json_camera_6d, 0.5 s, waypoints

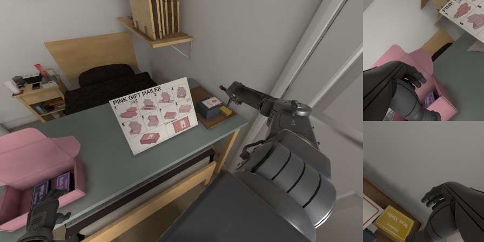R 319 -109 862, -9 54 83, 80 -46 39, 62, tips 13 2 105, 18 77 105, 4 77 105, -11 77 102, -23 79 90. L -373 266 435, -21 31 93, 40 89 -21, 55, tips 13 -6 105, 18 -73 105, 4 -73 105, -10 -74 102, -23 -75 92. Base. Head -42 46. Camera 1445, 0 -69 -72
{"right": {"position": [0.319, -0.109, 0.862], "rotation": [-0.596, -0.701, 0.391, 0.798, -0.460, 0.391], "gripper": 0.062, "thumb": [0.013, 0.002, 0.105], "index": [0.018, 0.077, 0.105], "middle": [0.004, 0.077, 0.105], "ring": [-0.011, 0.077, 0.102], "little": [-0.023, 0.079, 0.090]}, "left": {"position": [-0.373, 0.266, 0.435], "rotation": [0.893, -0.323, 0.314, 0.397, 0.894, -0.209], "gripper": 0.055, "thumb": [0.013, -0.006, 0.105], "index": [0.018, -0.073, 0.105], "middle": [0.004, -0.073, 0.105], "ring": [-0.010, -0.074, 0.102], "little": [-0.023, -0.075, 0.092]}, "base": [0.000, 0.000, 0.000], "head": [-0.733, 0.804]}

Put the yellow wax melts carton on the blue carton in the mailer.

{"right": {"position": [0.305, -0.070, 0.929], "rotation": [-0.596, -0.702, 0.391, 0.798, -0.460, 0.390], "gripper": 0.062, "thumb": [0.013, 0.002, 0.105], "index": [0.018, 0.076, 0.105], "middle": [0.004, 0.077, 0.105], "ring": [-0.011, 0.078, 0.102], "little": [-0.023, 0.079, 0.091]}, "left": {"position": [-0.373, 0.266, 0.435], "rotation": [0.893, -0.322, 0.315, 0.396, 0.894, -0.209], "gripper": 0.055, "thumb": [0.012, -0.005, 0.105], "index": [0.018, -0.073, 0.105], "middle": [0.004, -0.073, 0.105], "ring": [-0.010, -0.074, 0.102], "little": [-0.023, -0.076, 0.092]}, "base": [0.000, 0.000, 0.000], "head": [-0.735, 0.804]}
